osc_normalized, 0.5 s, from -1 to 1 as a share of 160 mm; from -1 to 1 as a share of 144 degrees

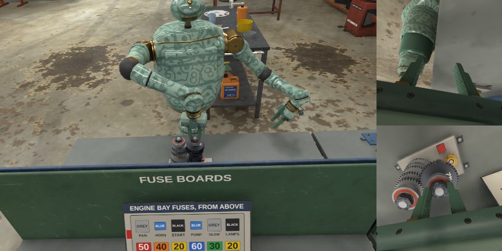R 464 -66 228, 1 0 -100, 35 94 1, 30. L 274 430 82, -15 -56 -81, 96 -27 1, 57. Base. Camera 1413 -235 1018, -79 12 -60, 18 98 -5

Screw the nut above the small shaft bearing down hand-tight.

[0.003, 0.000, 0.000, -0.002, 0.002, -0.001, 0.11, 0.000, 0.000, 0.000, 0.000, 0.000, 0.000, -0.04, 0.000, 0.000, 0.000]
